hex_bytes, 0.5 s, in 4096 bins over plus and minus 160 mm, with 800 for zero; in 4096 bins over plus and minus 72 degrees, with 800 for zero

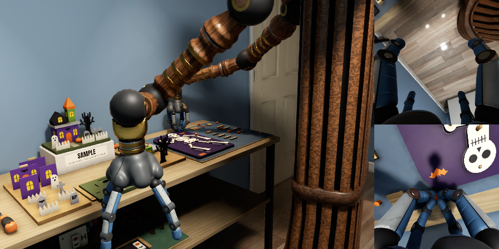R -72 533 1894, 1 100 0, -93 1 38, 10, tips 0 -16 178, 14 0 178, 0 14 177, -15 -1 178. L -135 432 729, 0 100 0, 53 0 85, 195, tips 0 110 179, 110 0 179, 0 -110 179, -110 0 179. Base. Camera 559, -1 26 97, 100 4 0

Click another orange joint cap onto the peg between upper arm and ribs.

94E7015A8800800800FFF8008008008008008008008008008008008008018037FE800800800000800800800800800800800800800800800800800800800
